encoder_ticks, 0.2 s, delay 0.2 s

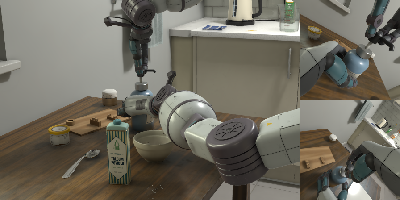R joints -5 132 26 94 89 -91 125, 734 -549 214, -3 -2 -100, -13 -99 2, 17, tips 22 40 152, 33 78 154, 10 77 154. L joints 103 -10 -85 70 25 -32 117, 733 -549 68, -11 -86 -49, -99 12 1, 72, tips 21 -12 153, 30 -104 155, 6 -106 155. Torso joints 290. Base. Camera 731 1072 585, -2 -96 -28, -100 2 -3
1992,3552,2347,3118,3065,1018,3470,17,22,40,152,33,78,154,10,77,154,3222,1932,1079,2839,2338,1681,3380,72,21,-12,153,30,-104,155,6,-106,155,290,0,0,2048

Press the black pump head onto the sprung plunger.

1985,3553,2345,3116,3067,1021,3468,2,25,73,140,32,64,148,8,60,147,3224,1932,1078,2837,2342,1683,3379,57,24,-44,149,28,-85,153,6,-94,152,290,0,0,2048
